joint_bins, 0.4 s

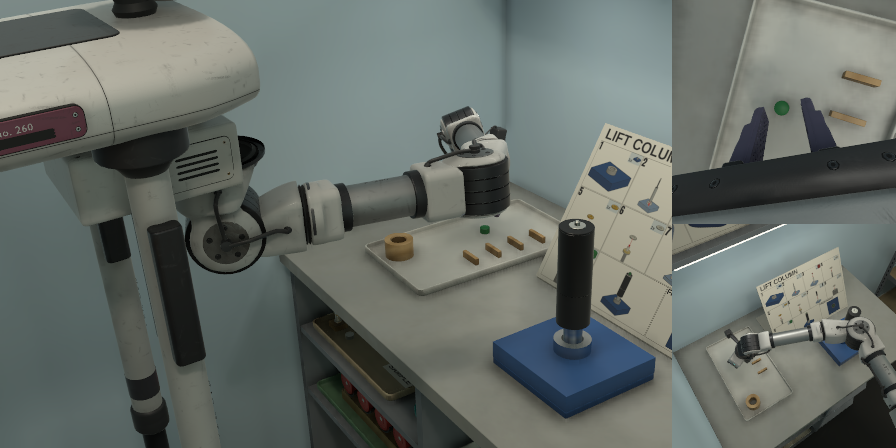R joints 21 91 -98 84 -106 62 42, 867 251 64, 39 20 -90, 45 -89 0, 37. Torso joints 612. Base. Camera -106 -1036 819, 40 81 -43, 87 -48 -8

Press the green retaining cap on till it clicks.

121 121 124 118 126 123 125 85 128 128 128 128
